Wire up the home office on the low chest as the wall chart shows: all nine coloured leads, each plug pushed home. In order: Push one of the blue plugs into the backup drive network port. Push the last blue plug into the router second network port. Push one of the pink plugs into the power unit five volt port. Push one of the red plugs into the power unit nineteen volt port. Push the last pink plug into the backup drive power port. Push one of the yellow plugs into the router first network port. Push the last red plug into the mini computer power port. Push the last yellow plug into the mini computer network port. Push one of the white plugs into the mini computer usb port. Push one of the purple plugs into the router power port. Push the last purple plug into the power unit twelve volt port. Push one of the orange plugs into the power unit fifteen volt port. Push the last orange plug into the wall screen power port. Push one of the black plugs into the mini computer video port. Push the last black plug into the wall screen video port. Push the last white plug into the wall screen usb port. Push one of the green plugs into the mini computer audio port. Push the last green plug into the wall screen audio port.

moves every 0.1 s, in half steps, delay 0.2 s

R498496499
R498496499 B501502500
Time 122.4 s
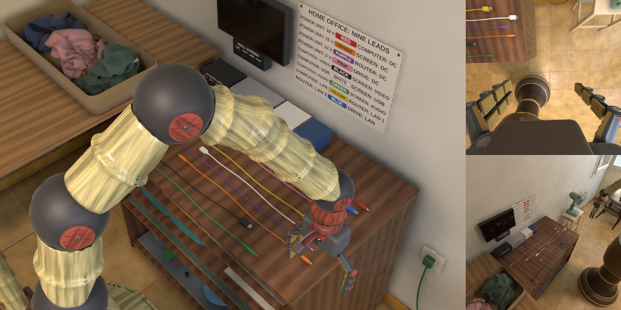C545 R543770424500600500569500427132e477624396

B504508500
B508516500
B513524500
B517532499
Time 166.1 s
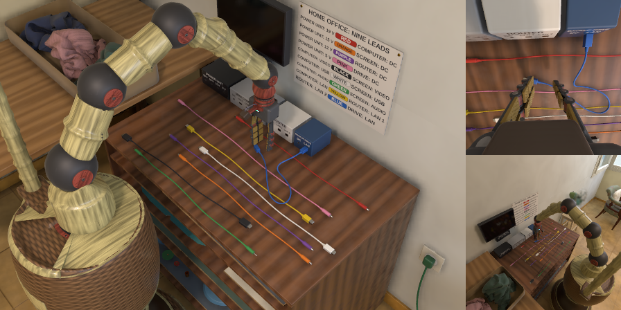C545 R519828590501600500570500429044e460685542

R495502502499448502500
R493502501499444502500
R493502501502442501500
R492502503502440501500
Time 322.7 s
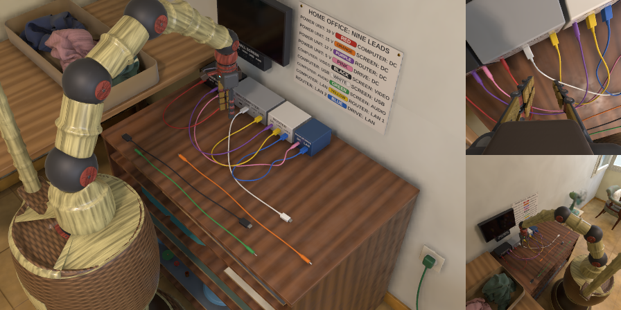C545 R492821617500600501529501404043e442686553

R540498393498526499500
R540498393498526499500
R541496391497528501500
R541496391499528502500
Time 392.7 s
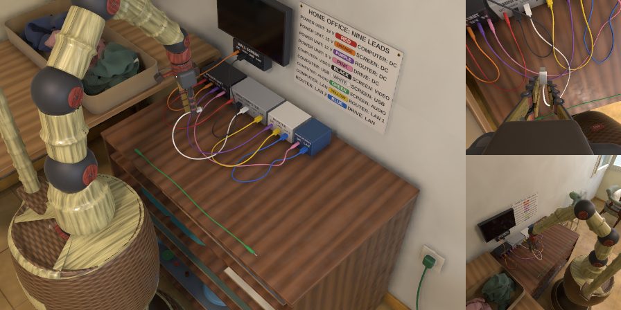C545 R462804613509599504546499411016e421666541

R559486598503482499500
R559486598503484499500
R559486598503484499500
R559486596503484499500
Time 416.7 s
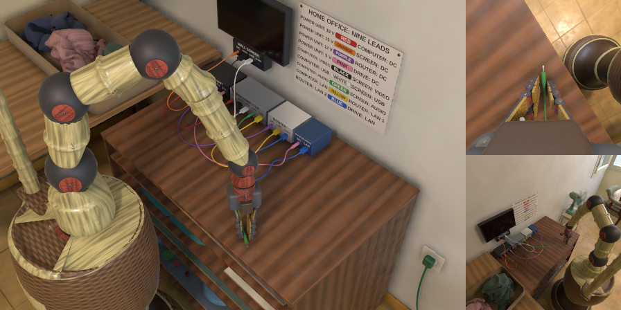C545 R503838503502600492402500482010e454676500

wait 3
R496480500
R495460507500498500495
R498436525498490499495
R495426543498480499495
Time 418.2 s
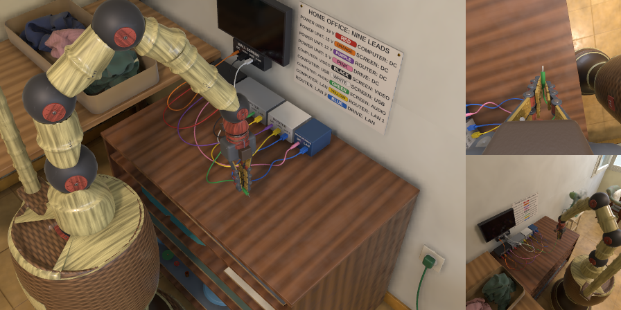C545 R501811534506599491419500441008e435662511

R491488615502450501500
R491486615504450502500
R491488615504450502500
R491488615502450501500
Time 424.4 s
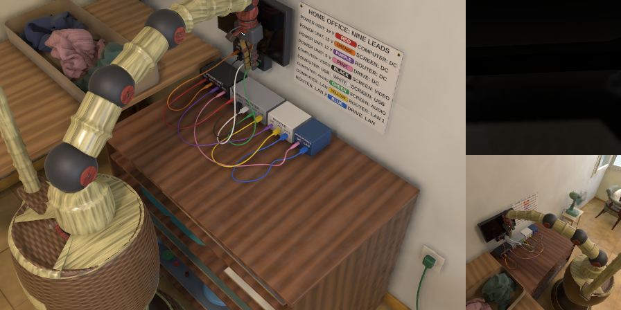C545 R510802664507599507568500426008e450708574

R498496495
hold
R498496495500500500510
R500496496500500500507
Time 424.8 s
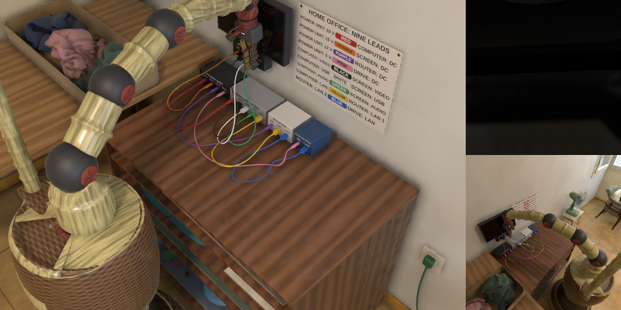C545 R510802664507599507568500426008e449707573

hold
hold
hold
hold
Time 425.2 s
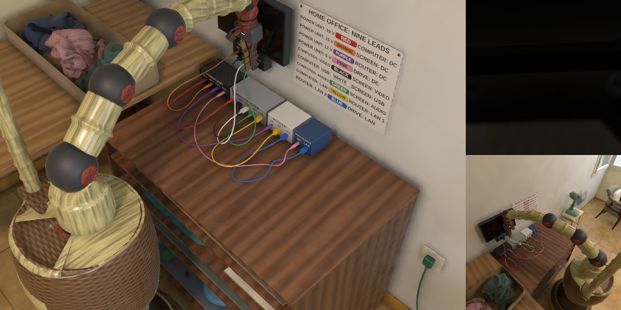C545 R510802664507599507568500427012e449707573

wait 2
R494480493
R489464489500500500528
R477458477
R463470463
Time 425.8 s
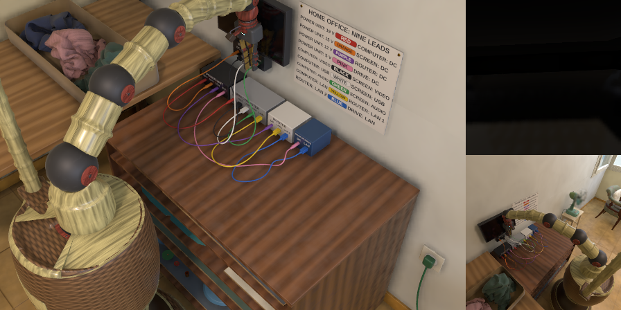C545 R510801664507600507568500426016e448704572

R446480447
R431484437503500499540
R421484430507500494540
R418480427511500489540
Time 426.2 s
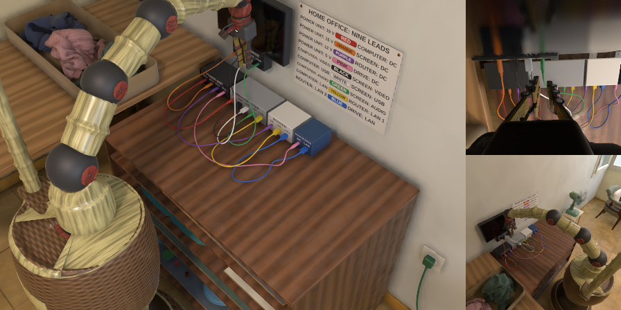C545 R500795655508599508568500426024e441690564

R423478431512500486540
R428482439512500486540
R444486453509500489540
R460490466508500492540
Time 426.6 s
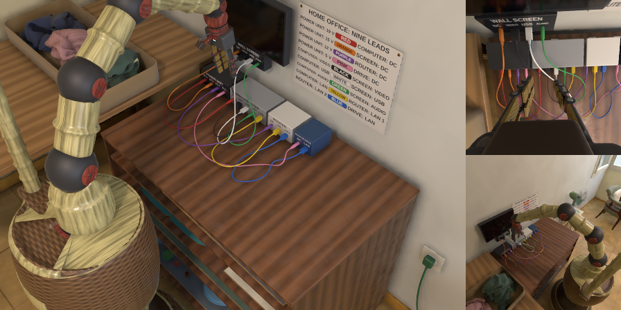C545 R485792642516597516568500426055e428672550

R482492482504500495540
R494496493501500498540
R499496497499500502540
R499498497499500502537
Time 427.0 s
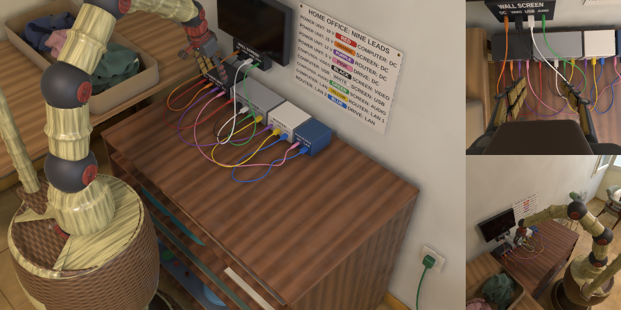C545 R478791637522595520568500426095e423668544

hold
hold
hold
hold
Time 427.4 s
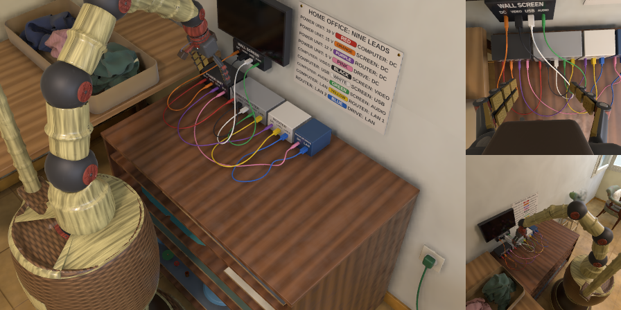C545 R478791637521596520568500426125e423668544

R501496498
hold
hold
hold
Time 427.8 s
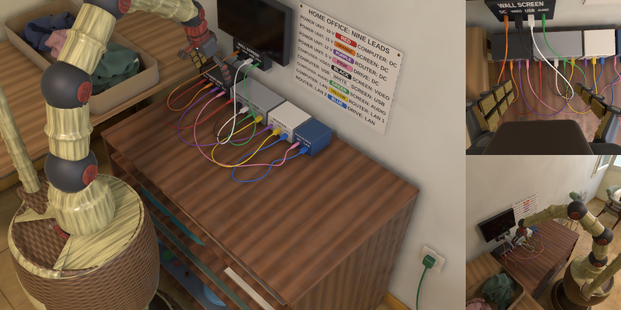C545 R478791637521596520568500426132e423668544

hold
hold
hold
hold
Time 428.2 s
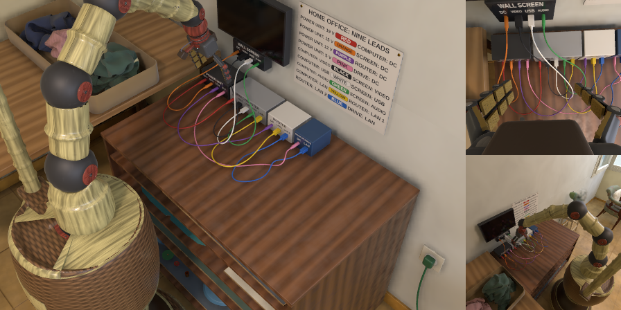C545 R478791637521596520568500426132e423668544

hold
hold
hold
hold
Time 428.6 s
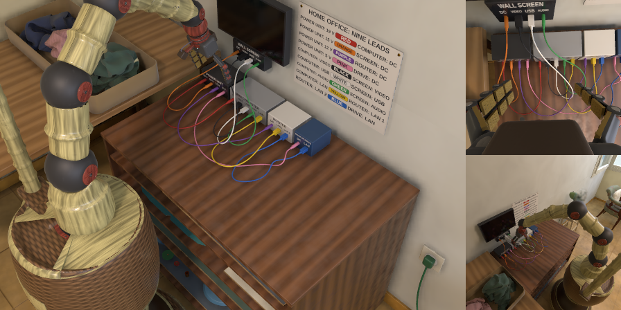C545 R478791637521596520568500426132e423668544

done
